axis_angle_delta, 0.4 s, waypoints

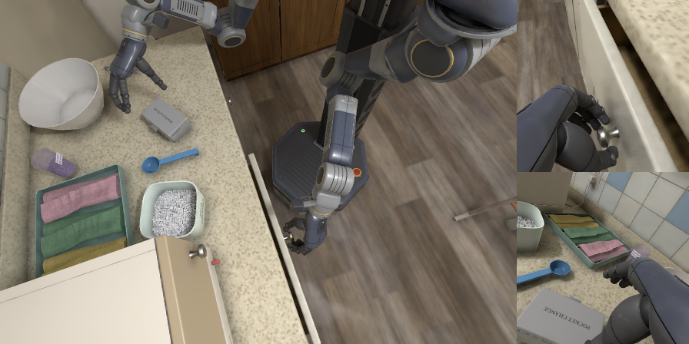R 470 -300 278, 20 27 -94, 97 6 23, 96, tips 15 -12 123, 21 106 124, 4 106 125, -13 107 122, -28 104 102. L 447 203 59, 42 -45 -79, -43 -86 26, 30, tips 15 -25 124, 21 -70 125, 4 -70 125, -12 -70 122, -28 -72 109. Camera 516 264 818, -18 -33 -93, -71 70 -11

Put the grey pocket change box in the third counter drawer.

right position: 0.0 0.0 0.0
left position: 0.2 -0.2 -0.3; gripper: 1.9; thumb: 0.0 -0.8 -0.2; index: 0.0 0.6 -0.1; middle: 0.0 0.4 0.0; ring: 0.0 0.4 0.0; little: 0.0 0.4 0.0
